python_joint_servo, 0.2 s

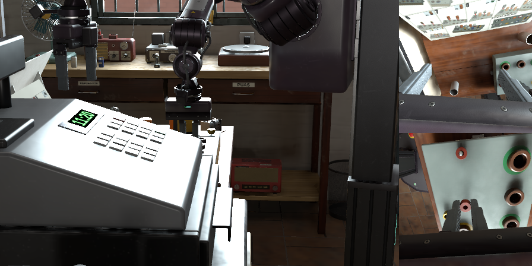R joints 99 3 -111 107 -68 4 89, 343 43 108, -1 0 -100, 97 24 -1, 16. L joints -35 143 34 96 -70 38 134, 508 300 314, 0 0 -100, -2 -100 0, 110. Torso joints 806. Base. Camera -175 1540 561, 30 -92 -26, -95 -31 0
right.servo_j([1.734, 0.060, -1.934, 1.865, -1.182, 0.065, 1.546])
right.gripper.move(0.016)
left.servo_j([-0.618, 2.489, 0.597, 1.676, -1.220, 0.669, 2.333])
left.gripper.move(0.110)
torso.move(0.806)
base.move(0.000, 0.000, 0.000)

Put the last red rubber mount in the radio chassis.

right.servo_j([1.730, 0.072, -1.941, 1.870, -1.177, 0.058, 1.538])
right.gripper.move(0.007)
